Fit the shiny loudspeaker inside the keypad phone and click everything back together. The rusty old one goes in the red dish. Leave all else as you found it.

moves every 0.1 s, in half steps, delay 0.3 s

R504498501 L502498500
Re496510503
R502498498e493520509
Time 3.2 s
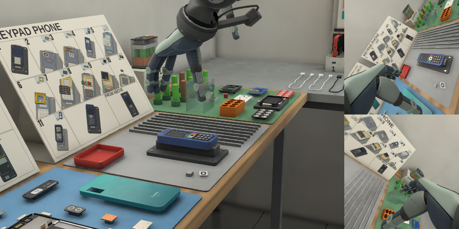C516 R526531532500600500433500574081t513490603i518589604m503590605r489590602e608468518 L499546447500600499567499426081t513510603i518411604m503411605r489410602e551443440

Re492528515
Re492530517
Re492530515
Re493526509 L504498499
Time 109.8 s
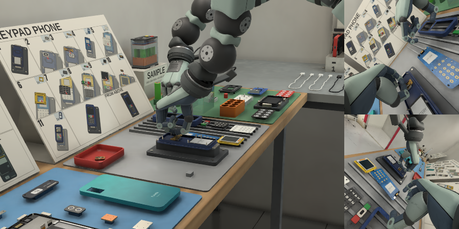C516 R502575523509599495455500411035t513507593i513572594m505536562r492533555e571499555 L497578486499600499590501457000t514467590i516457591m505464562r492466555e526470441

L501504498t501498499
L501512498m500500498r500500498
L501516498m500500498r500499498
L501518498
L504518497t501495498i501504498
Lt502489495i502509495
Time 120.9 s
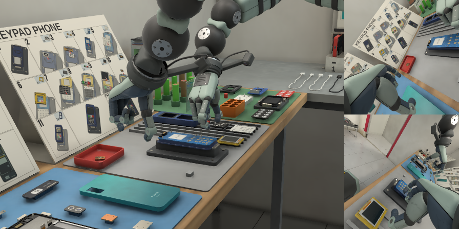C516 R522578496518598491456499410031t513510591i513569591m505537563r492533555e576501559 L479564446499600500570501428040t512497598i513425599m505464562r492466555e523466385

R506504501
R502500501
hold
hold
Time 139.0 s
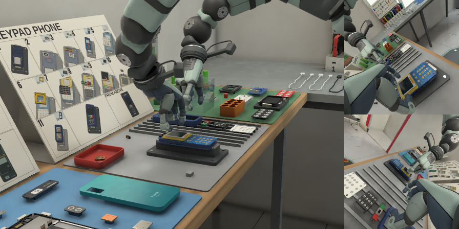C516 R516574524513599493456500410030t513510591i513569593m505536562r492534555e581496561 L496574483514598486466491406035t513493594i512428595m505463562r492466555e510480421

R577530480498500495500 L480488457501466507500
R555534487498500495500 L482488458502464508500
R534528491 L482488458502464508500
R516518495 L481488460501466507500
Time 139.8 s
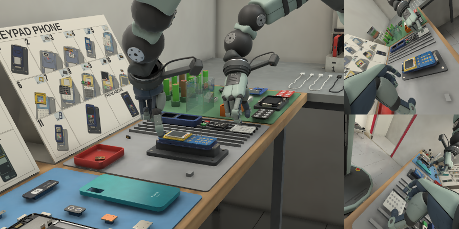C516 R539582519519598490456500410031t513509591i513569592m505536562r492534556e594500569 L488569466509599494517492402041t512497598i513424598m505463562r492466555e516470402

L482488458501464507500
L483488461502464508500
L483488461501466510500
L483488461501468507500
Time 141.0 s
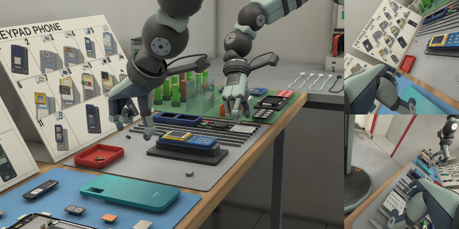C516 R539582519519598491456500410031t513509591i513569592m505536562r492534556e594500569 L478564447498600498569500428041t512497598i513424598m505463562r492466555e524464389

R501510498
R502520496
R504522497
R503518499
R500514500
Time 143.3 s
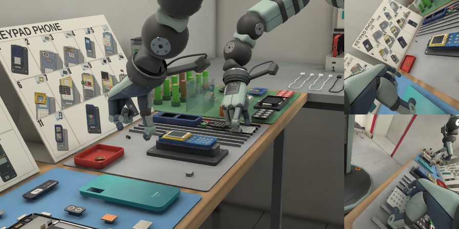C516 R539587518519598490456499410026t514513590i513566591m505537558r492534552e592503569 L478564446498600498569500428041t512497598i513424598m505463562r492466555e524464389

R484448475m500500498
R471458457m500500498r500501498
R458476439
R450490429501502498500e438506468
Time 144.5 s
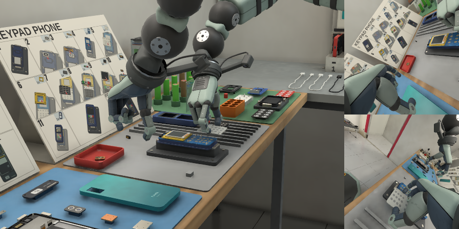C516 R516577486520598491455501411026t513513591i513566592m505538554r492536547e567500550 L478564446498600498569500428041t512497598i513424598m505463562r492466555e524464389

R497500494
L504498502
hold
hold
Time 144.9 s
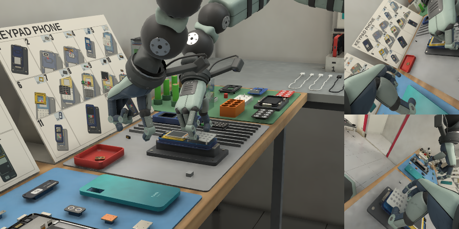C516 R511577480520598492455502411026t513513591i513566592m505538554r492536547e562501545 L478564446499600498569500428041t512497598i513424598m505463562r492466555e524464389

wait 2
R503498504496500498500
R503500506493502496500
R505500507492502498500
R503500506492500498500
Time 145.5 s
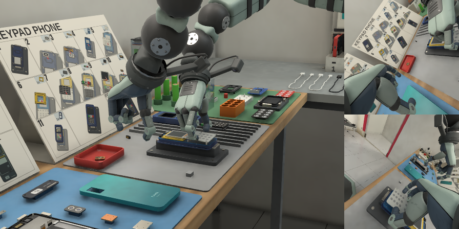C516 R511578480520598491455501411026t513513591i513566592m505538554r492536547e562501545 L478564446499600498569500428041t512497598i513424598m505463562r492466555e524464389

hold
hold
R504502500
R504506500
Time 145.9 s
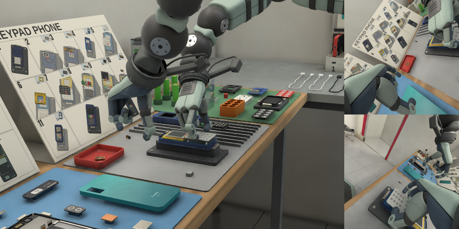C516 R512578481522597486454498411026t513513591i513566592m505538554r492536547e563503547 L478564446499600498569500428041t512497598i513424598m505463562r492466555e524464389

R502508501
R502508501
hold
Rt500503500i500495499m500500499
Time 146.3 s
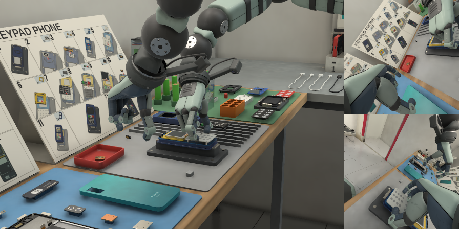C516 R512579481522597486454498411026t513513591i513566592m505538554r492536547e563503547 L478564446499600498569500428041t512497598i513424598m505463562r492466555e524464389

Rt500501500i500498500m500500499
Rt500499500i500501500m500500501
Rt499499500m500500501
Ri500502500
Rt499498500
Rt500497501i499503500
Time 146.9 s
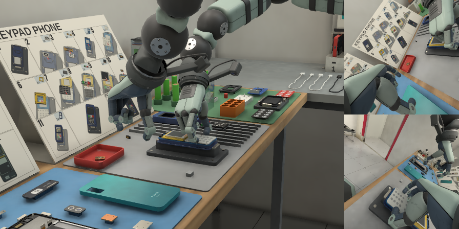C516 R512579481522597486454498411026t513513590i513566592m505538553r492536547e563504546 L478564446498600498569500428041t512497598i513424598m505463562r492466555e524464389

Ri500503500
Ri500502500
Rt500499500m500499503r500499503
Rm500499506r500499504
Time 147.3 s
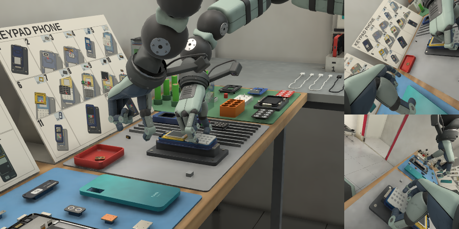C516 R512580481522597486454498411030t513511591i513569592m505538554r492536547e563504547 L478564446499600498569500428041t512497598i513424598m505463562r492466555e524464389

Rm500499506r500499504
Rm500500505r500499504
Ri500499500m500500503r500499504
Rm500500502
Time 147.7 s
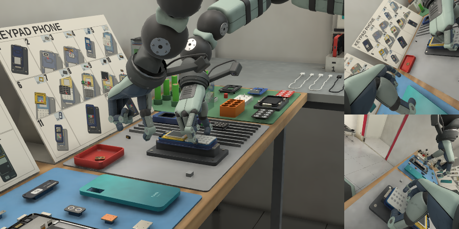C516 R512580481522597486454498411031t513509591i513570592m505536559r492535551e563504547 L478564446499600498569500428041t512497598i513424598m505463562r492466555e524464389

Rt500501500i500498500r500499502
R503490499t500504499i500495500m500500501e501504503
R503484499503500504500
R503486499506500510500i500495500
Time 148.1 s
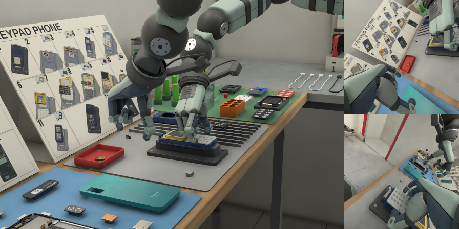C516 R512580481522597486454498411031t513509591i513569592m505536562r492534555e563504547 L478564446499600498569500428041t512497598i513424598m505463562r492466555e524464389

R503492499511500517500t501505500i501495500
R505496498513500523500i501495500
R505496498513500526500i501495500
R504496500512500520500i500495500
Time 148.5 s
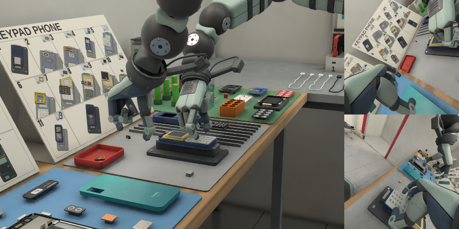C516 R512577481516598490455499411024t513513590i513563592m505536562r492533555e564502547 L478564446499600498569500428041t512497598i513424598m505463562r492466555e524464389

R503498499508500514500t500501500i500495500
R503498499504498509500t500502500i500495500
Rt501504500i501495500
R502498501500500500500t501505500i501495500
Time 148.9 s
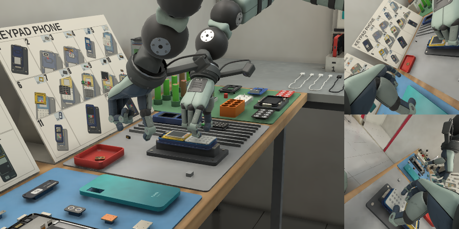C516 R512577481501600499455499411017t514517591i514557592m505536562r492533555e566498548 L478564446498600498569500428041t512497598i513424598m505463562r492466555e524464389

Ri501495500
Rt500504500i500495500
Rt500504500i500495500
Rt500504500i500495500
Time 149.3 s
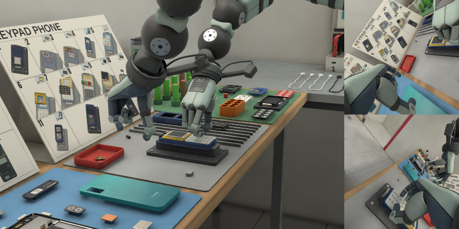C516 R511577481499600500455499411010t514522591i515552592m505536562r492533555e566498548 L478564446499600498569500428041t512497598i513424598m505463562r492466555e524464389

Rt500504500i501495500
Rt500504500i501495500
R503506499i501496499
R503514499t500504499
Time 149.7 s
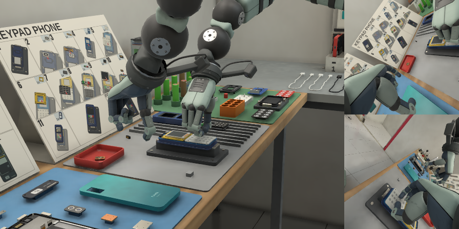C516 R511577481500600500455499411003t515526591i515546592m505536562r492533555e566498548 L478564446499600498569500428041t512497598i513424598m505463562r492466555e524464389

R502520501t500505499
R502520501t500505500
R504516502t500504500
hold
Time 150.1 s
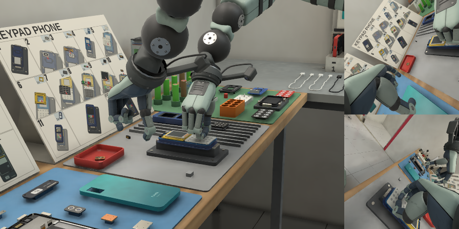C516 R511579481499600499455499411000t515530590i517542591m505536562r492533555e565499548 L478564446498600498569500428041t512497598i513424598m505463562r492466555e524464389

Rt500503501
Rt500503501
hold
hold
R504516502t500503501
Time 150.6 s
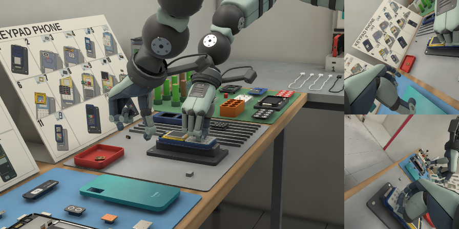C516 R511580480499600499455499411000t514533590i517542590m505536562r492533555e565500548 L479564446498600498569500428041t512497598i513424598m505463562r492466555e524464389

R504520502
R504522502
R504524502
hold
Ri499502502
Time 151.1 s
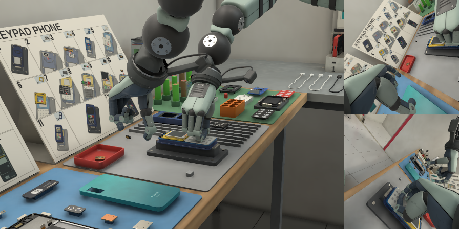C516 R511580480499600499455498411000t514533590i517543590m505536562r492533555e565500548 L479564446498600498569500428041t512497598i513424598m505463562r492466555e524464389

hold
Rt501501499i500499500
Rt502507497i501494497m500500498r500501498
Rt502512493i502489493m500500497r500500497
R503518504t502514493i502488493
R504504505m500500497r500500498
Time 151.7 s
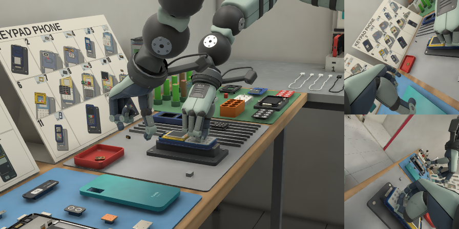C516 R511580480499600499455498411000t514533589i516542589m505536562r492533555e565500548 L479564447498600498569500428041t512497598i513424598m505463562r492466555e524464389

R502490505m500500497r500500498
R490482510r500500498
R474478515t503514491i503487491m500500497r500500498
R457486524t503515491r500500498e490506490
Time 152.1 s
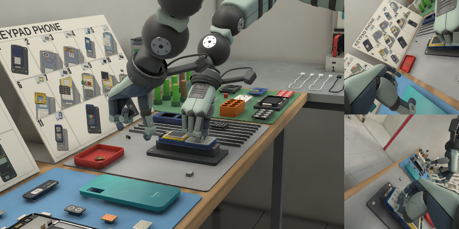C516 R511580481500600499455499411000t514534589i517542590m505536559r492534552e565499548 L478564446498600498569500428041t512497598i513424598m505463562r492466555e524464389

R455494524m500500497r500500498
R474500513r500501498
Rm500500498
Ri503486490m500501498r500501499
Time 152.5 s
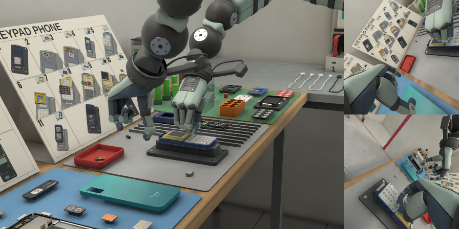C516 R504577485500600500455499411000t514534590i516542591m505537556r492534550e564499546 L479564446498600498569500428041t512497598i513424598m505463562r492466555e524463389

Rt503512492i503489492r500501498
R498498504t502507496i502493496m500500498
R490498506t501502499i501498499m500501498r500501498
R487502507t501501499i501499499m500501500r500501500
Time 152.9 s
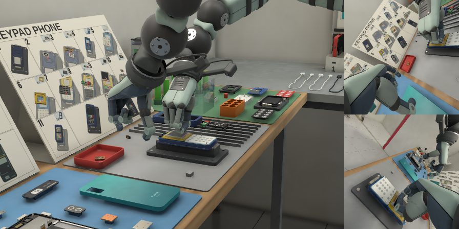C516 R502577485500600500455499411000t514534590i516542591m505537553r492535548e563499546 L478564446498600498569500428041t512497598i513424598m505463562r492466555e524463389

R487506507t501501499i501500499m500500502r500500502
R494510503m500499504r500499503
R499510502m500499504r500499503
R504510500r500499502
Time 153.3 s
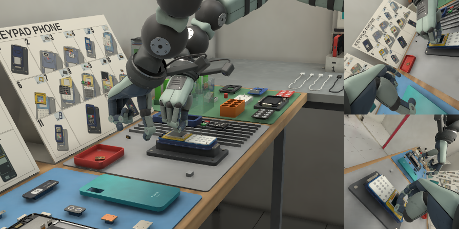C516 R500577487500600499455499411000t514534590i517542591m505538552r492536546e562500544 L478564446499600498569500428041t512497598i513424598m505463562r492466555e524463389

R504512500i500498499m500500502r500500502
R504514500t501508496i501492496
Rt502514492i502488492r499500500
Rt503515492i503487492m500500498r500501498
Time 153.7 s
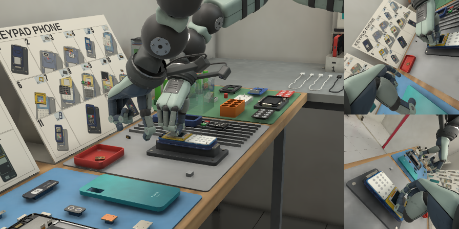C516 R499579487499600499455499411000t514534590i517543590m505537556r492535550e562501544 L478564446498600498569500428041t512497598i513424598m505463562r492466555e524463389

hold
Rt503516492i503486492r500501498
Ri503486491m500501498r500500498
hold
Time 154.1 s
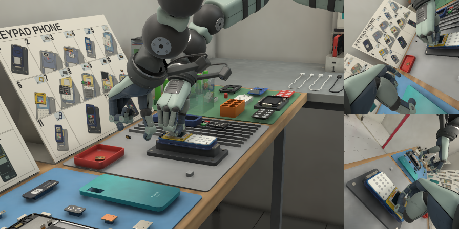C516 R499579486499600499455499411000t514534589i516542590m505537556r491535549e562501544 L479564446498600498569500428041t512497598i513424598m505463562r492466555e524464389

R504516505r500500499
R504520505m500500499
R504522505
R504524505t503515491
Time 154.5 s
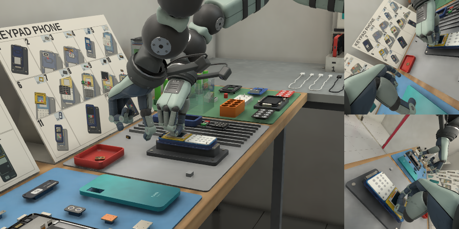C516 R499579486499600499455499411000t514534590i516542591m505538553r492536547e562501544 L479564446498600498569500428041t512497598i513424598m505463562r492466555e524464389

R504526505501500498500
hold
R504524505
hold
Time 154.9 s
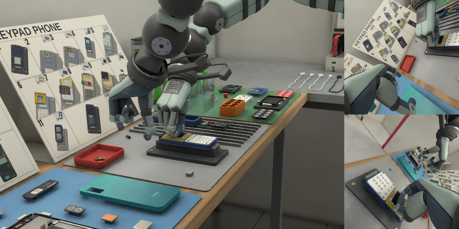C516 R499579486498600499455498411000t514534590i516542590m505538553r491536547e562502544 L479564446498600498569500428041t512497598i513424598m505463562r492466555e524464389

hold
R504512505
R505500503
R505490503
R505482503
R504482500
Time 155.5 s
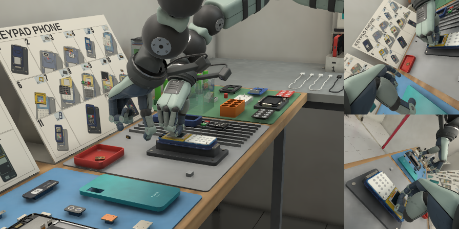C516 R499579486499600499455499410000t514534590i516542591m505538553r491536547e562501544 L478564446499600498569500428041t512497598i513424598m505463562r492466555e524464389

Rt503516490
hold
hold
R503490506t503514491i503488491
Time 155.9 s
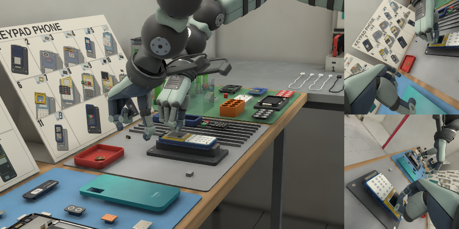C516 R499576487499600499455499411000t514534590i516542591m505538553r491536547e562499544 L479564446498600498569500428041t512497598i513424598m505463562r492466555e524463389

R509482516t503512492i503489492 L503498504t500498498i500502498
R519484540t502505496i501496496m500500502r500500502 L501500519501500498500t500495494i500505494
R530496566499498497500t500492501i499511500m500500504r500498505 L497504539502502496500i500505494
R537502586497498496500t500481500i498521500m500499508r500499505e542504548 L493510567505502496500t500496495i500505495
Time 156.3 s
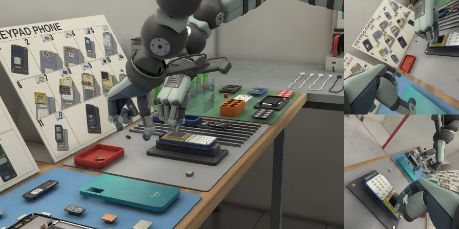C516 R500574488499600499455499411000t514535590i516542591m505538553r491536547e564498545 L478564447499600498569500428040t513496597i513425598m505463562r492466555e524463389

R541504597498498495500t499480501i497521501m500499505r500499505e549508552 L492514587506502494500t500496497i500505498
R542502598498498495500m500500505r500499505e549502545 L490514597506502494500t500498500i500501500
R542502598497498496500t500494499m500500503 L490514599507502495500t500496500i500503500m500500498r500500498
R541510593497498496500i500501500 L490514599508502493500m500500501r500501500
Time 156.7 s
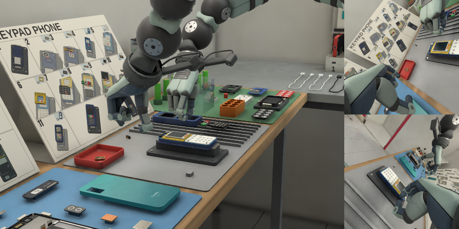C516 R507574505502600498456499410014t514521591i514559591m506537559r491535552e573498555 L477566459502600501569499427031t513491591i513431591m505463562r492466555e519466399

R537520584498498495500t500501500 L488516598508502493500t500497499i500503499m500501500
R526526562t500501500 L487518595508502493500t501499499i500501500m500500501r500500501
R517524539 L486522593508502493500
R509516516 L486528584509502491500
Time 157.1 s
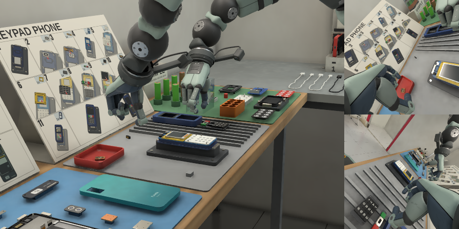C516 R515577525505600496458499409023t513515590i513564592m505537562r492533556e582498563 L474569481507600506568499426026t513487591i513434591m505463562r492467555e514472415

L487532575511502488500
L486534568511502488500
L485536560510502490500
R501498498 L491534541508502493500
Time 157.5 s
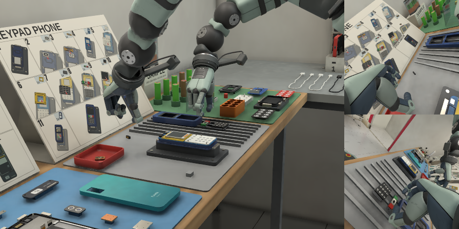C516 R517580530506600496458499409022t513516590i514564592m505537562r492533556e584499564 L470575500515598512567499425025t513487590i513434592m505463562r492466555e509484427

L497530519
L500516504503500499500
hold
L502500496
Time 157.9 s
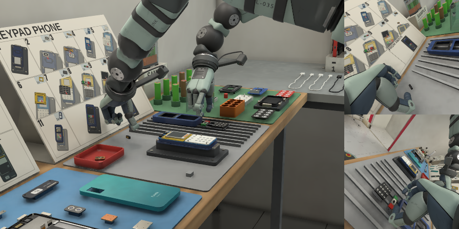C516 R517580530506600496458499409022t513516590i514564592m505537562r492533556e584499564 L468583510520596517565499424026t513487590i513434592m505463562r492466555e507495433

hold
hold
L501498498
hold
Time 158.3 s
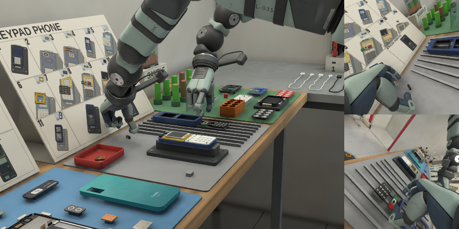C516 R517580530506600496458499409022t513516590i514564592m505537562r492533556e584499564 L468583510520596517566500424026t513487590i513434592m505463562r492466555e507496434

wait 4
R502498496
hold
R501498498
hold
L503500499t500499500i500502500
L504510500500502500500t500496500i500505500
L506518501500504500500t501493500i501505500
L505518503500504500500t501491500i501505500
L502512501i501505500
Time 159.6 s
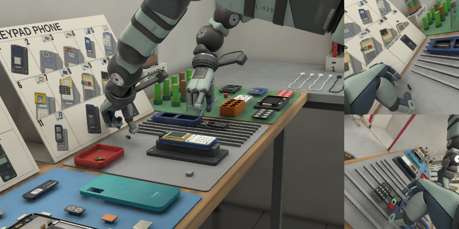C516 R517580530506600496458499409022t513516590i514564592m505537562r492533556e584499564 L468584510520596517565500424025t513486590i513435592m505463562r492466555e507497434

L503508499t500501500i500505500
L502506496t500501500i500503500
Lt500500501
Lt500498500
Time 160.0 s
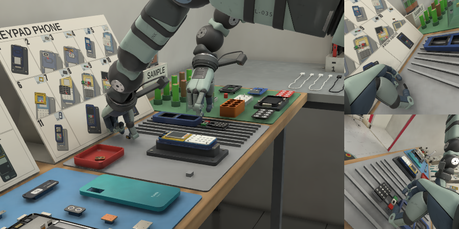C516 R517580530506600496458499409022t513516590i514564592m505537562r492533556e584499564 L469587510521596517564499423013t514478590i514442592m505463562r492466555e507499435

L501498498t500499499i501503499m500500499r500500499
Lt500499500i500501500m500500501r499500500
Lt500499500r500500501
Lm500500501r500500501
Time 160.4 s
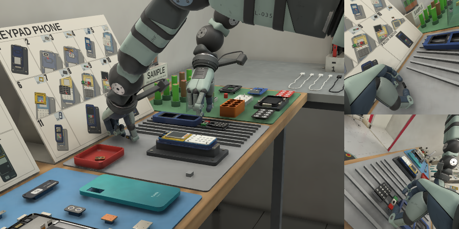C516 R517580530506600496458499409022t513516590i514564592m505537562r492533556e584499564 L469588510521596517564500423012t514478590i515445591m505463562r492466555e506500435

L501500498i500499500
hold
L501502498
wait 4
Lt500499500i500501500
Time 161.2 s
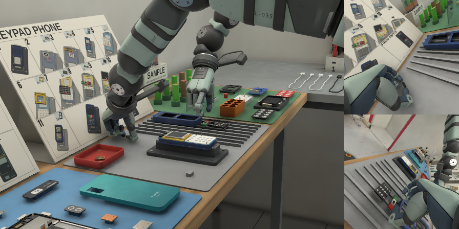C516 R517580530506600496458499409022t513516590i514564592m505537562r492533556e584499564 L469588510521596517564500423011t514477590i515444591m505463563r492466556e506500435

Lt500495500i500505500
hold
Li500505500
Li500505500
Li501505500
Lt500503500i500501500
Lt500500499i500502499m500500498r500500498
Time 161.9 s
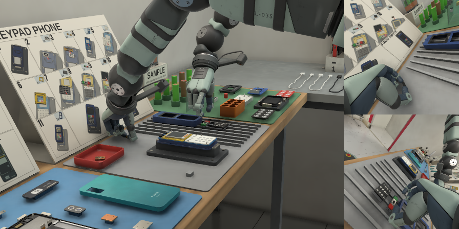C516 R517580530506600496458499409022t513516590i514564592m505537562r492533556e584499564 L469588510521596517564500423004t515473590i515449592m505463563r492466556e506500435

Lt500499499m500500497
Lt500497499i500502499r500500497
Lm500500497
Lt500497499i500503499m500500497r500500498
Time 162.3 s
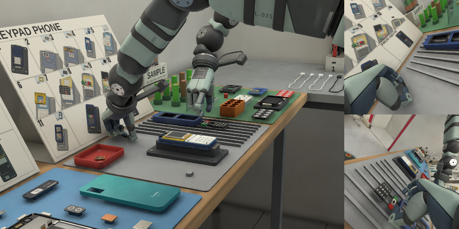C516 R517580530506600496458499409022t513516590i514564592m505537562r492533556e584499564 L469589510521596517564500423004t514474590i515451591m505463560r492466554e506500435

Lr500500498
Lm500500497r500500498
Lt501497500r500499498
L503498499
L503494499
L501486498
L502480496501502503500t500498499m500500501
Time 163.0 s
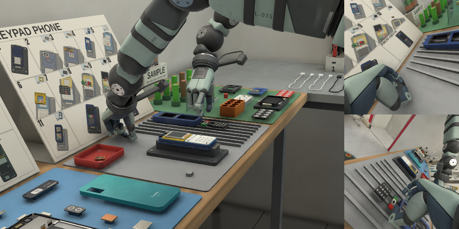C516 R517580530506600496458499409022t513516590i514564592m505537562r492533556e584499564 L469589510521596517564500423003t515473590i515451591m505463556r492466550e506500435

L504478493500506504500
L506486494499512511500
L505492496499520518500i500502499
L507496495497526521500
